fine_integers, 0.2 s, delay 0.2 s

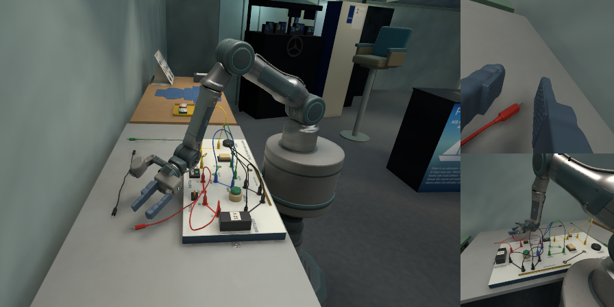R 506 556 72, 33 87 -36, 94 -27 20, 38. Base. Camera 105 1207 629, 17 -88 -44, -97 -22 7
50596,55557,7217,-16792,-14461,-13402,3800,0,0,0

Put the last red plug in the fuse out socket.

50834,55942,3982,-17538,-13593,-12899,3800,-9,11,0
